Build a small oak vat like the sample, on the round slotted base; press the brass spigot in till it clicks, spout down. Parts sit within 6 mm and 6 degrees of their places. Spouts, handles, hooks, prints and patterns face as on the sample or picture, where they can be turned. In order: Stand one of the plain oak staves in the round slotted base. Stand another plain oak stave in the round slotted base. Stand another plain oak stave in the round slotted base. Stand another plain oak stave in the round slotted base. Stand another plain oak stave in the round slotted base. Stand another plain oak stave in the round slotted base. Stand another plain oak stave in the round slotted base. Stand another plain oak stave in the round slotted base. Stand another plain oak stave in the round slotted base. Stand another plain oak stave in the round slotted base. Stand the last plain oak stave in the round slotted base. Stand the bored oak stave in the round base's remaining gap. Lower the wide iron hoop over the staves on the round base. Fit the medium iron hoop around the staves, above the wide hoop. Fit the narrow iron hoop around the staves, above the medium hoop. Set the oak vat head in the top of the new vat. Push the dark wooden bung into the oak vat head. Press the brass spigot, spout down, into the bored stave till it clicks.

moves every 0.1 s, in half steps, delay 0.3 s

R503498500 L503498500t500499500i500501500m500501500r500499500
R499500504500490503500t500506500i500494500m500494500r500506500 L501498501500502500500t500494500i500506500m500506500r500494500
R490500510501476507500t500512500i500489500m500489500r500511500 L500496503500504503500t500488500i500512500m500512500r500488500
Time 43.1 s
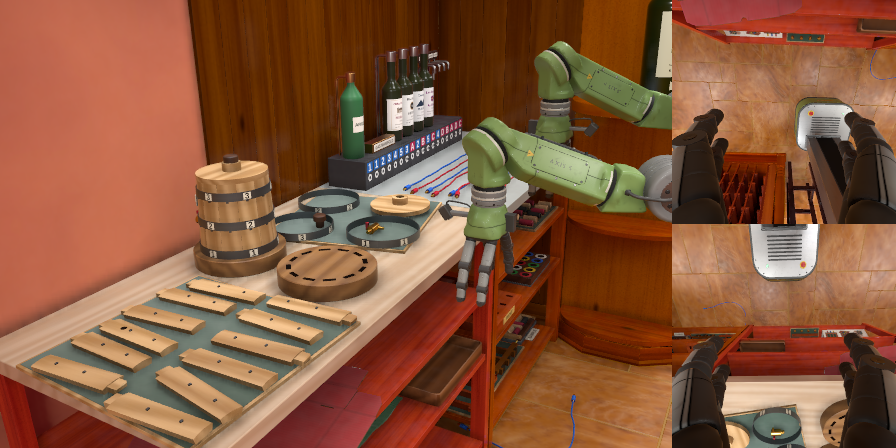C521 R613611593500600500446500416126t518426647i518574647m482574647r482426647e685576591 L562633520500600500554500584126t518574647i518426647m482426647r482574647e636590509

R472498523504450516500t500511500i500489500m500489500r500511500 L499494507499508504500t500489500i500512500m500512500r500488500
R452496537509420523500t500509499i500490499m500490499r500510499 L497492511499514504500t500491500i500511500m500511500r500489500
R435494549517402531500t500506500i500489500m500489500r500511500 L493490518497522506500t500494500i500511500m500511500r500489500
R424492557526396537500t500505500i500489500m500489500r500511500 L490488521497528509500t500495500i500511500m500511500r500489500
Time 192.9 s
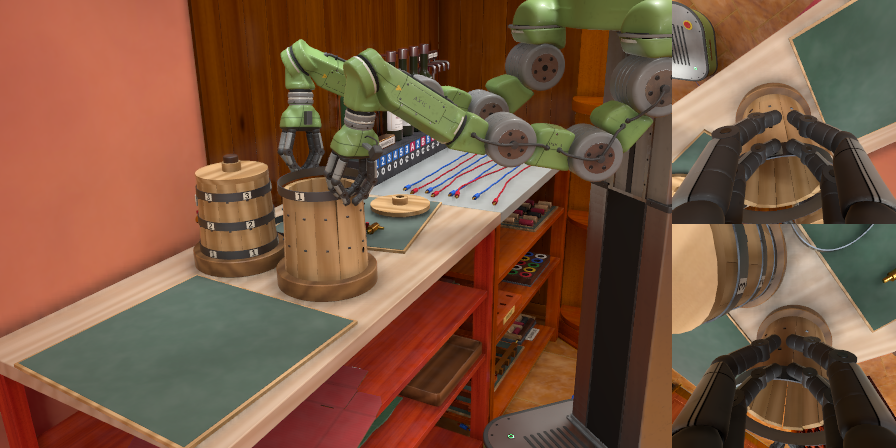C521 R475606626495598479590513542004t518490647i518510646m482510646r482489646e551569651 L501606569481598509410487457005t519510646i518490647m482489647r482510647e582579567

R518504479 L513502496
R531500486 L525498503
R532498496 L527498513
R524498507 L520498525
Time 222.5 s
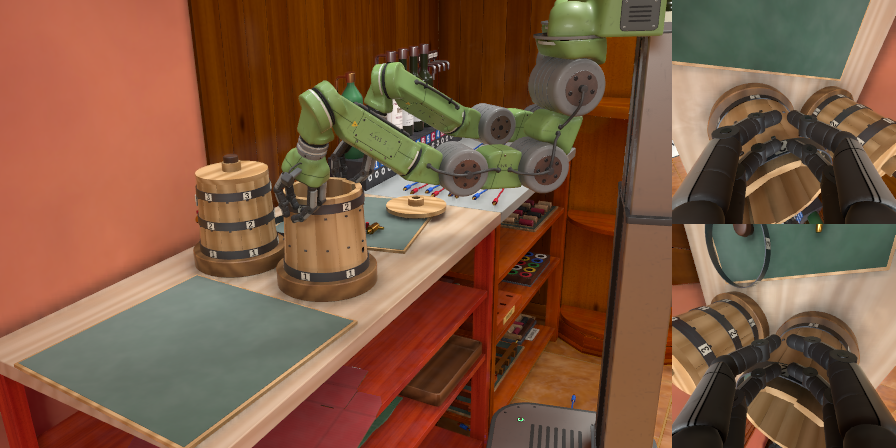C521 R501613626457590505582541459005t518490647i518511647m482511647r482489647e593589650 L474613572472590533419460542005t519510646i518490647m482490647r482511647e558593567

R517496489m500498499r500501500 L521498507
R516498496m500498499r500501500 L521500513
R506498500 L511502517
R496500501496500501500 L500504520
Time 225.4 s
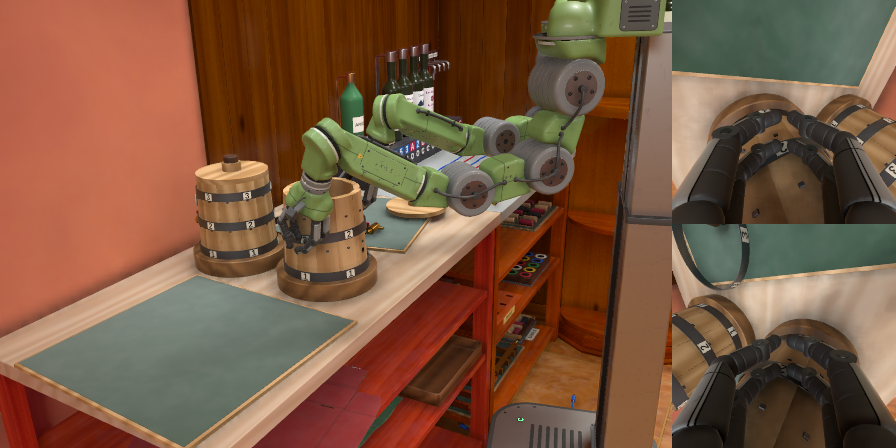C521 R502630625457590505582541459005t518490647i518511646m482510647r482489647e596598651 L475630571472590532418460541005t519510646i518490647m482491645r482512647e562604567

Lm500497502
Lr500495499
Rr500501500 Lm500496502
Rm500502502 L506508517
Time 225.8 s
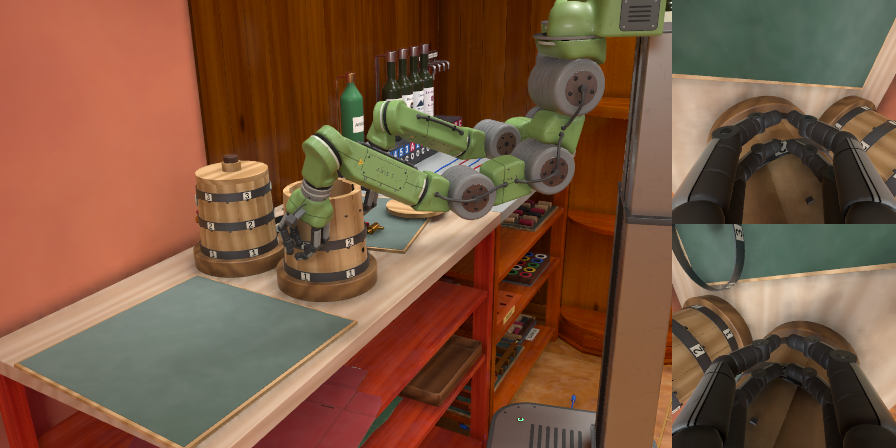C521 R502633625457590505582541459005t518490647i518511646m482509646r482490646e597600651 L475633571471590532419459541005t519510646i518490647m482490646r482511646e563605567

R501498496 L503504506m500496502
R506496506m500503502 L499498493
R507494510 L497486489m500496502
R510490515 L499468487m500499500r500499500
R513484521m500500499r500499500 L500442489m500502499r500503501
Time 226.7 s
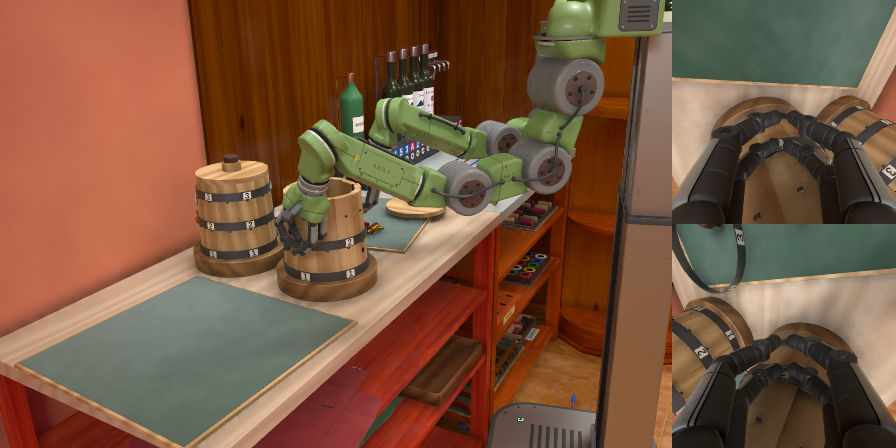C521 R504632627456590503581541459005t518490647i518511646m482511647r482491646e599601653 L474628568472590534419459542005t519510646i518490647m482487648r482507646e560601565

R481512560503502494500 L479426541493496499500
R475516571501502493500 L471440578489496497500
R474516578501502493500 L468450606486496497500
R474516581503502494500 L471460623483496497500
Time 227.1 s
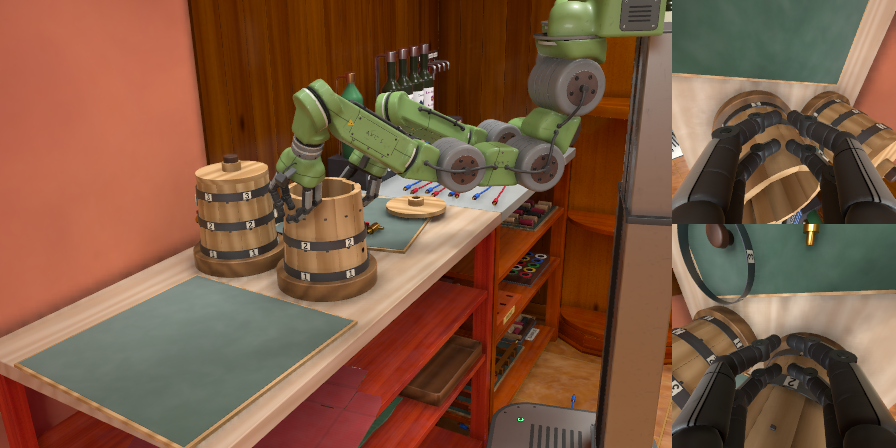C521 R504630635457590503582540458005t518490647i518511646m482511646r482490646e599600656 L471609567472590533418460542005t519510646i518490647m482489647r482510647e555588564

R472516582503500494500 L480468629480494500500
R474516581503500494500 L494482629480494503500
R472514579503502494500 L505498629479494504500
R474514578503502494500 L518518624479492504500
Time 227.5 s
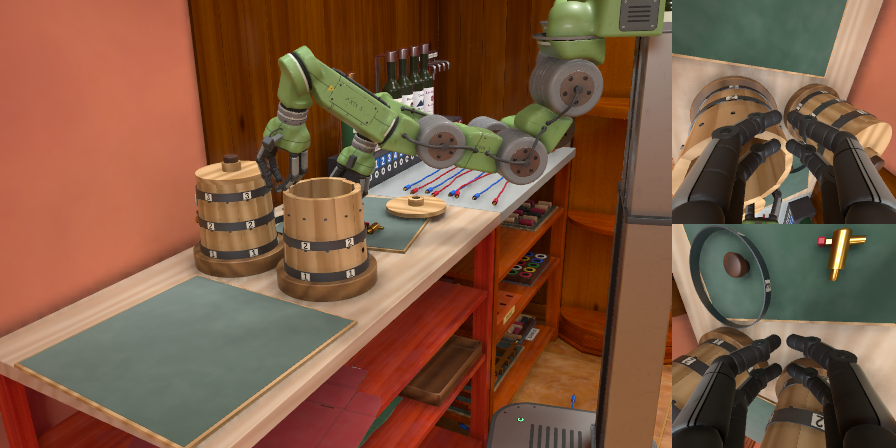C521 R498634650462592505583537458005t518490647i518511646m482511646r482490646e594599662 L465599586474594524416466543005t519510646i518490647m482489647r482510647e548579576

R472516579503502494500 L526534621482492504500
R474518581503502494500 L532558613486490503500
R474516581503502494500 L535572604490490504500
R474516578503502494500 L533588592496488501500
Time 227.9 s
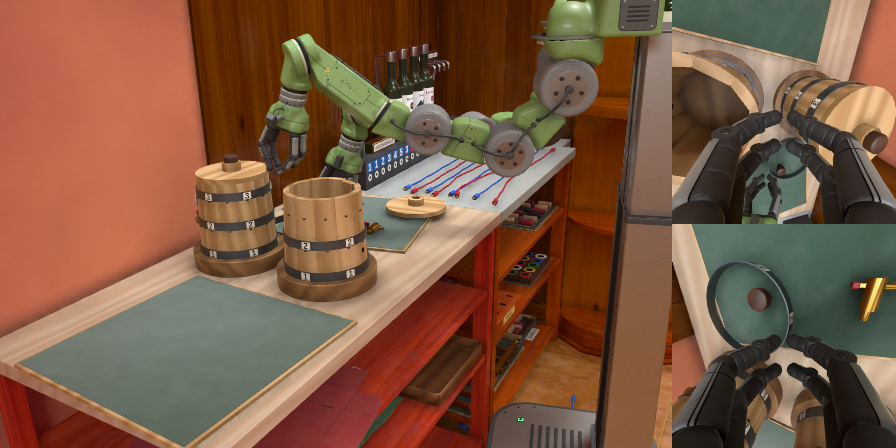C521 R492638666467594507585533458005t518490647i518511646m482511646r482490646e588597668 L464598612471595508415471543005t519510646i518490647m482489647r482510647e548578593

R472516577503502494500 L529598582501488499500
R475514574503502494500 L520606571507486496500
R476512567503500494500 L513610564513486496500
R482512555504500496500 L507608561516486496500
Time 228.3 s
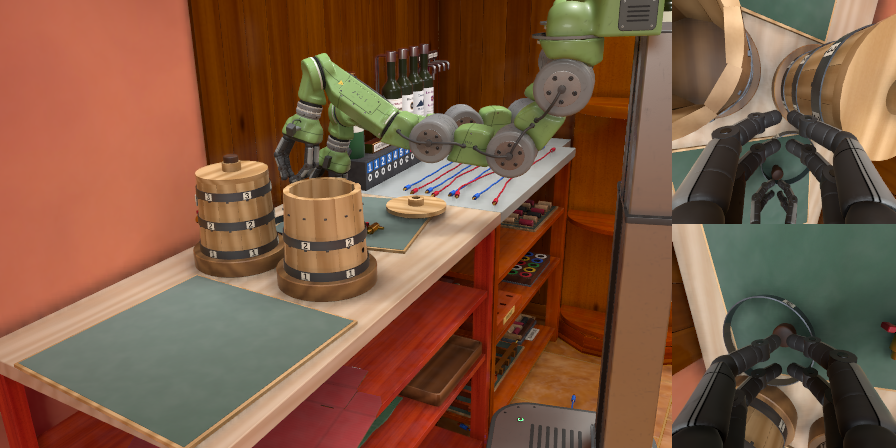C521 R486642683472596509586529457005t518490647i518511646m482511646r482490646e580592675 L470613634469595498412472539005t519510646i518490647m482489647r482510647e553587606

R488510538 L503598559516488496500
R496510521 L502574547513492496500
R500512508 L502550533507494496500
R504512501500500500500 L503530517
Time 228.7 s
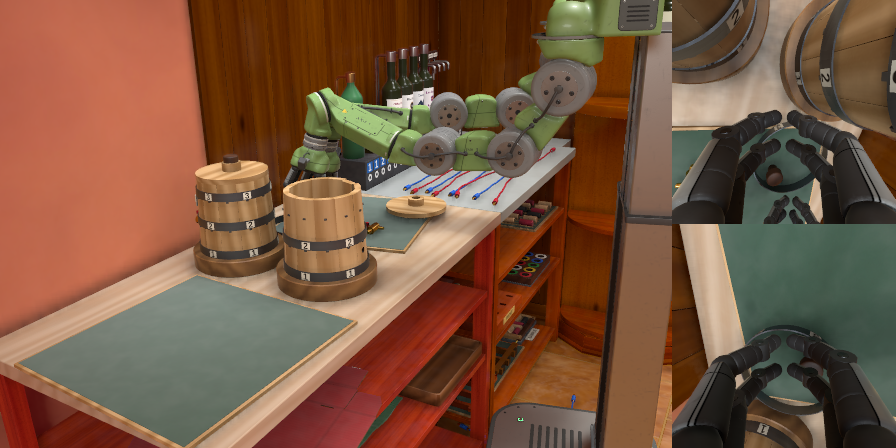C521 R480645697476597511587526457005t518490647i518511646m482511646r482490646e572585681 L473635648473596502408473528005t519510646i518490647m482489647r482510647e556595611

R504508499 L503520506
Le499512499
L501502499
hold
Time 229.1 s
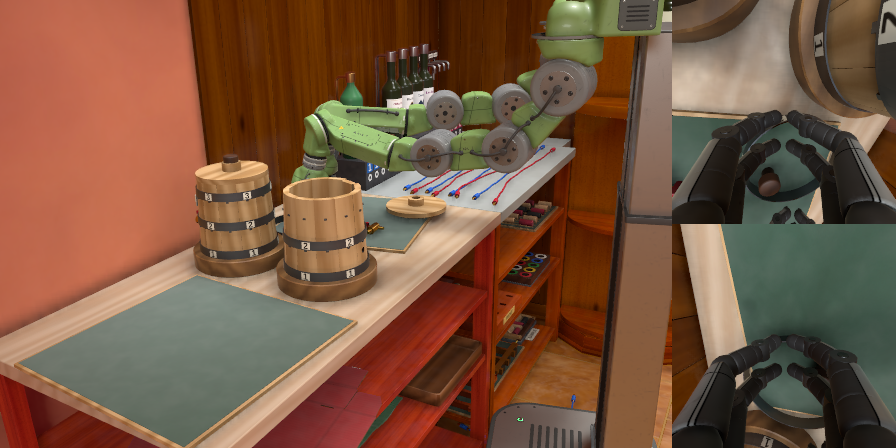C521 R479648700477597511587526458005t518490647i518511646m482511646r482490646e571584683 L473647656475597505406475522005t519510646i518490647m482489647r482510647e555596614

hold
hold
hold
R504498501
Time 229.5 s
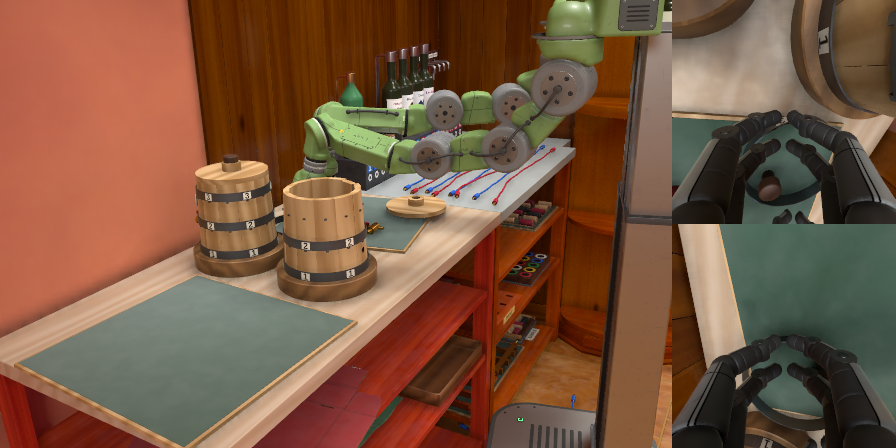C521 R479649700477597511587526458005t518490647i518511646m482511646r482490646e571584683 L472649656475597506406475522005t519510646i518490647m482489647r482510647e555597614

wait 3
R506520500
R506540500
R506546500 L503498500
R506534500
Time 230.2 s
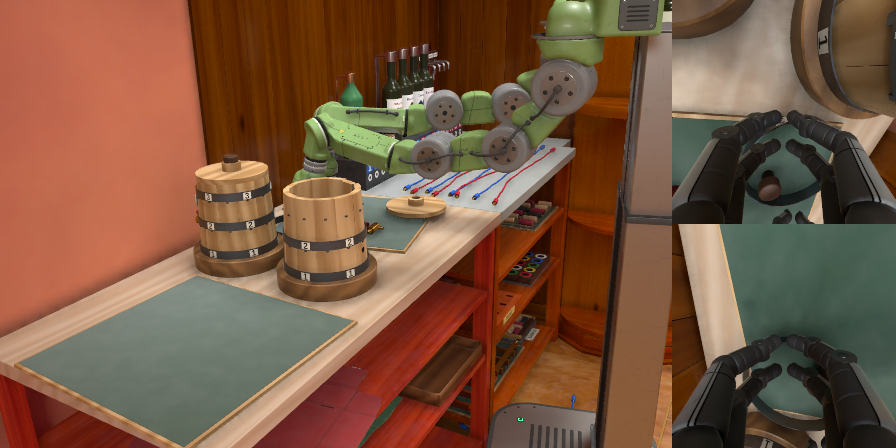C521 R479649700477597511587526458005t518490647i518511646m482511646r482490646e571584683 L472649656475597506406475522005t519510646i518490647m482489647r482510647e555597614

R521520507
R540506517
R551498519
R555498518m500500501
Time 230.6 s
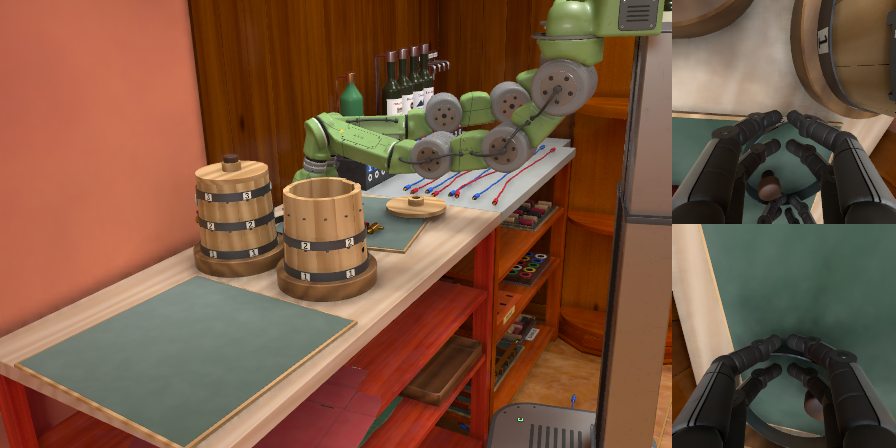C521 R479657700477597511587526458005t518490647i518511646m482511646r482490646e570586683 L472649656475597506406475522005t519510646i518490647m482489647r482510647e555597614

R552498515
R547498512
R527488504
R507476496
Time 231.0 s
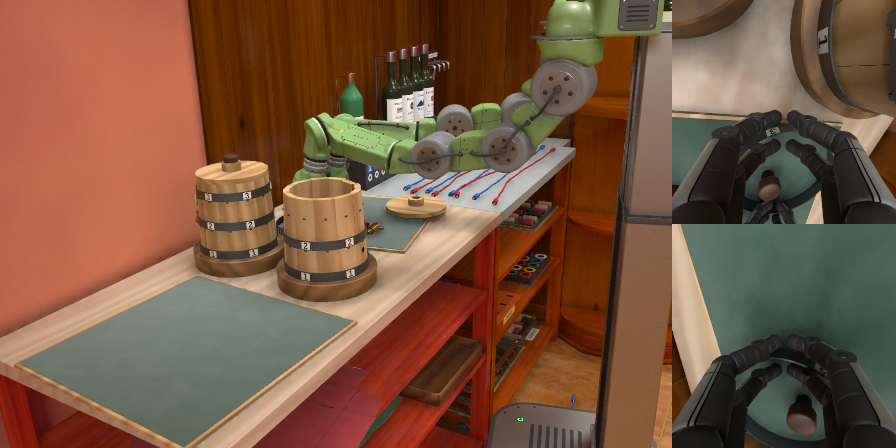C521 R488658704476597511587526458005t518490647i518511646m482510646r482490646e579596684 L473649656475597506406475522005t519510646i518490647m482489647r482510647e555597614

R499456493
R497450494
R494464506500496500500
R492486520500488500500
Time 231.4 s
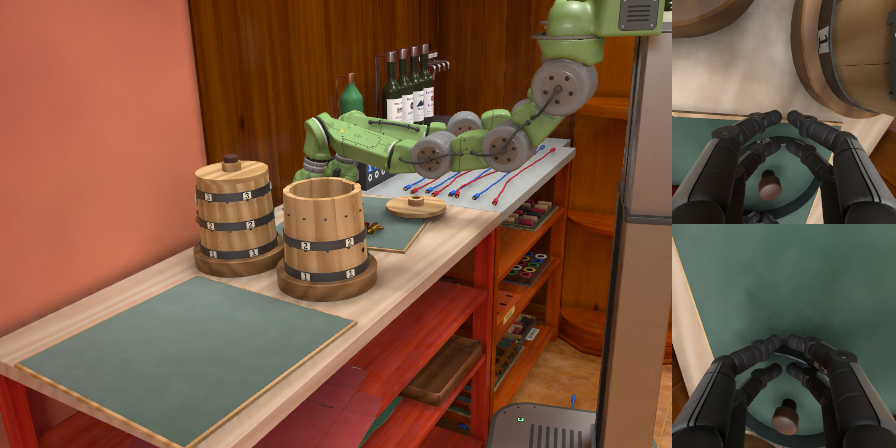C521 R493655705476597511587526458005t518490647i518511647m482510647r482490646e585599684 L473649656475597505406475522005t519510646i518490647m482489647r482510647e555597614

R483498540500478500500
R476500552500472500500
R479498547500474500500
R487500533500482500500
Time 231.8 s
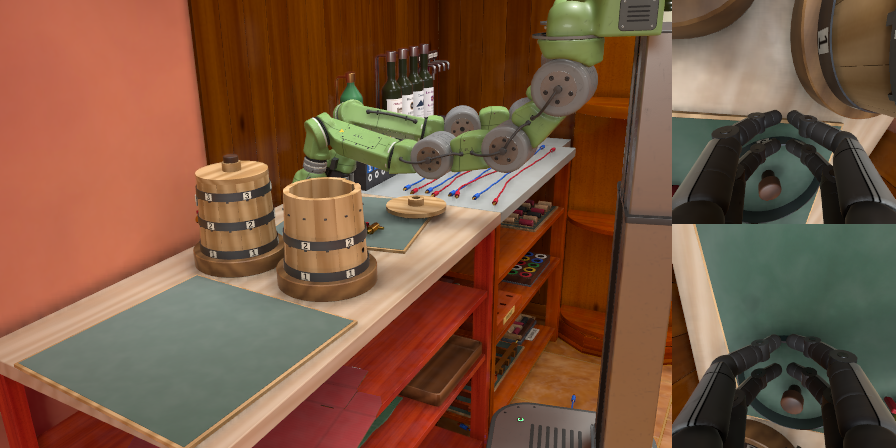C521 R492649706476597510588526461005t518490647i518511646m482510647r482490646e583596685 L473649656475597506406475522005t519510646i518490647m482489647r482510647e555597614

R496498516501490501500
hold
hold
hold
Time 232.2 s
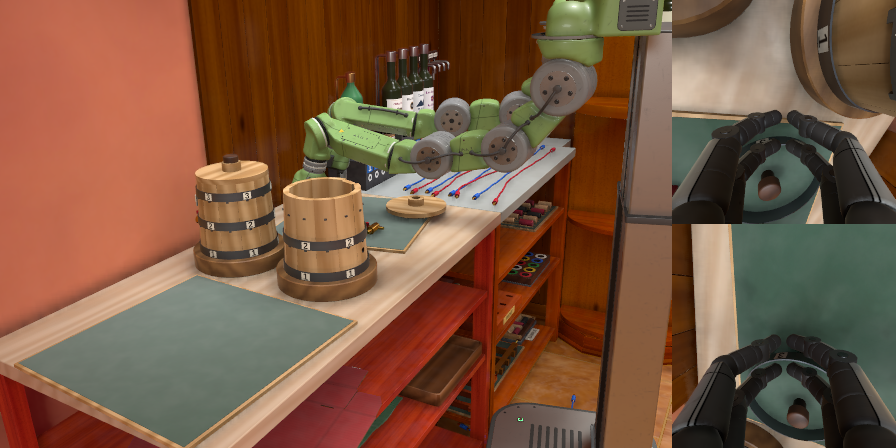C521 R487649715475597506594525476005t518490647i518511646m482510647r482490646e578591691 L472649656475597505406475522005t519510646i518490647m482489647r482510647e555597614

R503498497
hold
R504504501 L504504501
R510516507 L511514506501500501500
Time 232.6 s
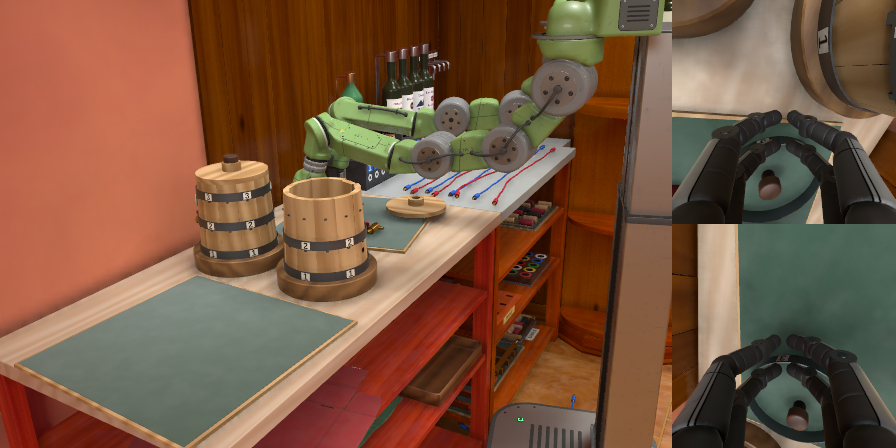C521 R487649716475597506594526478005t518490647i518511646m482510647r482490646e578591692 L473649656475597506406475522005t519510646i518490647m482489647r482510647e555597614

R513524507 L513522507
R509524503 L509522503
R503522500 L504522501
R501526496 L503528503
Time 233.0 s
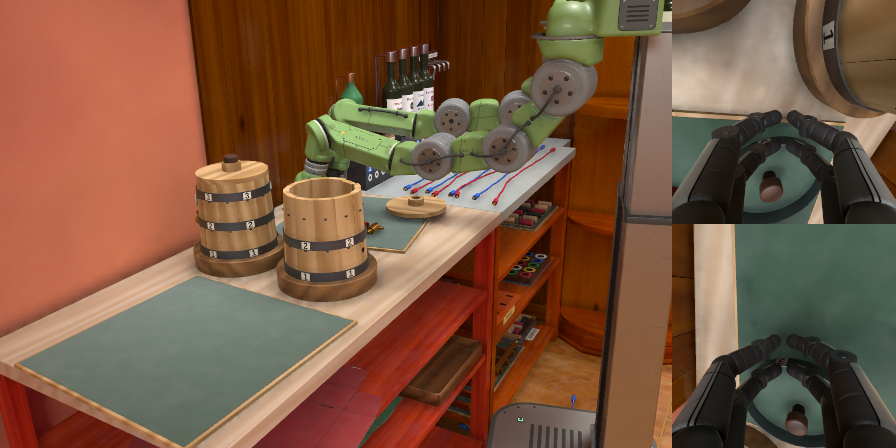C521 R488651717475597506594526478005t518490647i518511646m482510647r482490646e578592692 L473651657475597506406474522005t519510646i518490647m482489647r482510647e556598614

R501524490 L503526506
R501512487 L504512510
R501502487 L507504510
R500496489 L506496508
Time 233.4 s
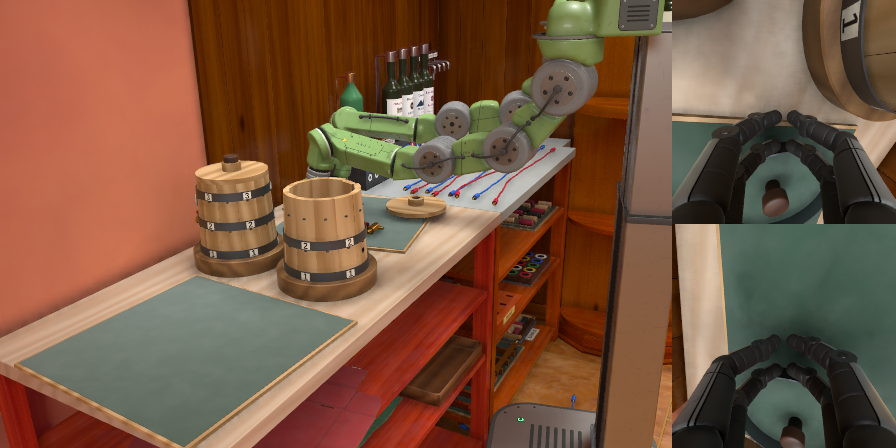C521 R488657717475597506594526478005t518490647i518511646m482510647r482490646e579594692 L474657658475597506406474522005t519510646i518490647m482489647r482510647e556600614

R501490490 L506490506
R500478492 L504478507
R500458492497500500500m500500499 L503456506503502500500
R501432493493498501500 L503430506507502499500
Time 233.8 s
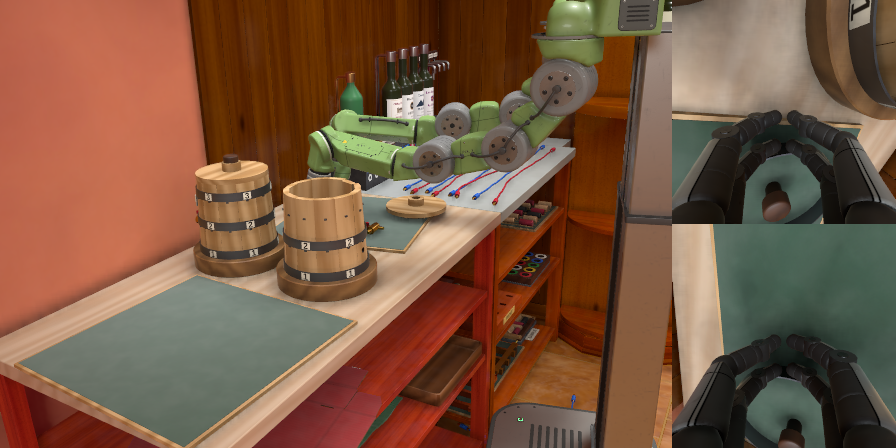C521 R488658715475597507594526478005t518490647i518511646m482510647r482489646e579595691 L474658659475597505406474522005t519510646i518490647m482489647r482510647e556600615

R501414493490498504500 L504414504510502499500m500501500
R501406493489496503500 L504406504513502499500
R501406493487496501500 L503404503514504497500
R500404494486496503500r500500501 L501400504514504497500m500501499
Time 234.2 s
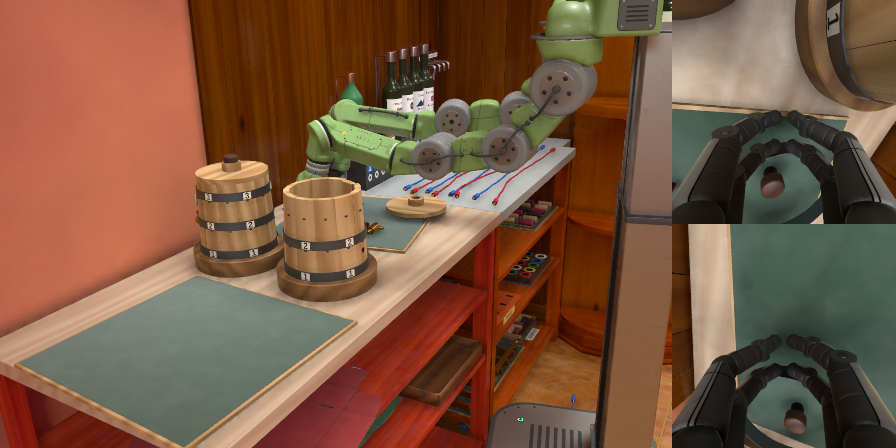C521 R488649716475597504594526478005t518490647i518511647m482511646r482490646e579592691 L474649659475597508406474522005t519510646i518490647m482489647r482510647e556598615

R500402486486498503500 L501400499514504497500
R504398473486498503500 L503396486514506497500
R510390445489502503500e494464500 L503390460513510496500e479456476
R516384412492508503500e504460465 L502384432508512497500r500500499e483470483
